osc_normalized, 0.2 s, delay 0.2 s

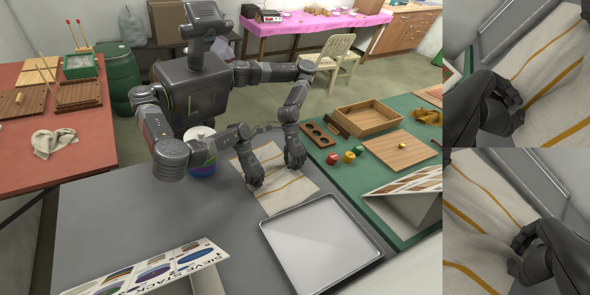R 427 41 12, 1 1 -100, 100 4 1, 10, tips 16 35 121, 22 60 122, 6 62 122, -10 40 62, -21 39 56. L 444 233 13, 3 0 -100, -98 21 -3, 12, tips 16 -38 121, 20 -60 123, 4 -70 124, -12 -66 122, -28 -68 109. Base. Camera 763 -391 736, -55 42 -72, 56 82 5

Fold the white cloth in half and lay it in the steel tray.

[-0.001, 0.000, 0.003, -0.002, -0.004, 0.000, 0.17, 0.000, 0.000, 0.000, 0.001, 0.030, -0.002, 0.000, 0.000, 0.000, 0.000, 0.000, 0.000, 0.000, 0.000, 0.000, -0.003, 0.000, 0.001, 0.000, 0.000, 0.000, 0.58, -0.002, 0.013, 0.004, 0.000, -0.006, 0.004, 0.000, 0.000, 0.000, 0.000, 0.007, 0.000, 0.006, 0.007, 0.000, 0.000, 0.000, 0.000]
